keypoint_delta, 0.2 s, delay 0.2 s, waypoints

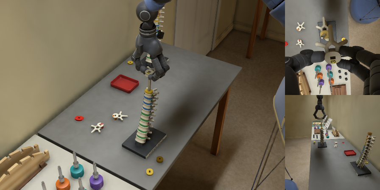R 28 804 1131, 4 100 -1, 73 -4 -68, 24, tips 0 -26 158, 15 22 160, -15 20 159. Base. Camera 1183, 0 62 78, 100 0 0

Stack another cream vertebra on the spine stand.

R500501507509500489488501509t500506498i500494497m500494498 B500500500
